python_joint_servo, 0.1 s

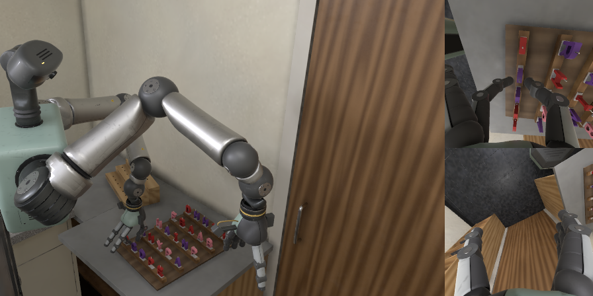R joints 128 -11 112 97 72 35 95, 501 -453 1296, 0 0 -100, 0 100 0, 126, tips 0 -75 145, 23 74 147, 0 74 147, -23 74 147. L joints 84 32 -125 119 -58 -19 12, 343 150 943, -6 -1 -100, 94 34 -6, 18, tips 0 19 145, 23 -103 129, 0 -17 146, -23 -103 129. Torso joints 932. Base. Camera 101 -1130 2006, 38 81 -45, 92 -40 5
right.servo_j([2.232, -0.188, 1.952, 1.695, 1.248, 0.611, 1.660])
right.gripper.move(0.126)
right.move_thumb(0.000, -0.075, 0.145)
right.move_index(0.023, 0.074, 0.147)
right.move_middle(0.000, 0.074, 0.147)
right.move_ring(-0.023, 0.074, 0.147)
left.servo_j([1.472, 0.558, -2.178, 2.081, -1.004, -0.325, 0.218])
left.gripper.move(0.018)
left.move_thumb(0.000, 0.019, 0.145)
left.move_index(0.023, -0.103, 0.129)
left.move_middle(0.000, -0.017, 0.146)
left.move_ring(-0.023, -0.103, 0.129)
torso.move(0.932)
base.move(0.000, 0.000, 0.000)

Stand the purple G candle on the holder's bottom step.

right.servo_j([2.232, -0.188, 1.952, 1.694, 1.248, 0.612, 1.661])
left.servo_j([1.454, 0.555, -2.183, 2.063, -0.989, -0.338, 0.201])
